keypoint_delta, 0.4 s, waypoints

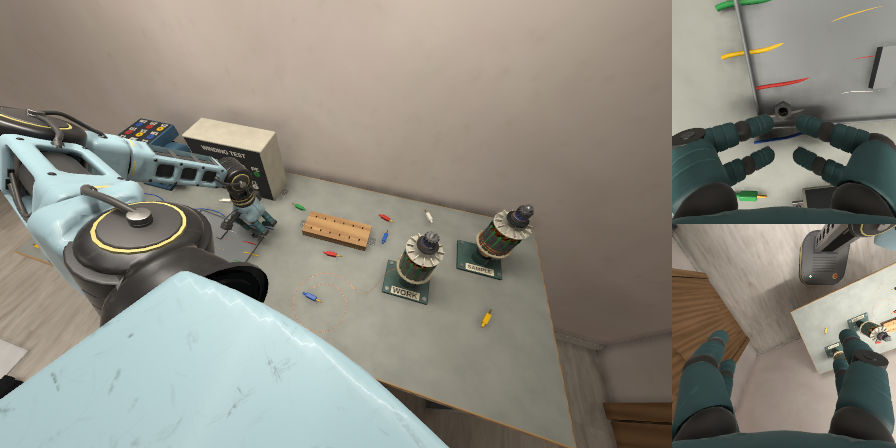R 436 56 -169, 0 100 0, -74 0 67, 112, tips 19 -66 131, 19 66 131, -19 66 131, -19 -66 131. L -242 626 436, 0 100 0, -88 0 48, 18, tips 19 18 110, 19 -17 109, -19 -17 109, -19 17 109. Base. Head 42 54. Camera 645, 0 81 59, 100 0 0

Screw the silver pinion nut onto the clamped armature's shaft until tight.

R500500500500500501500500501 L501519500494500501502500498t500500500i500500500m500500500r500500500 B500500500 E499500
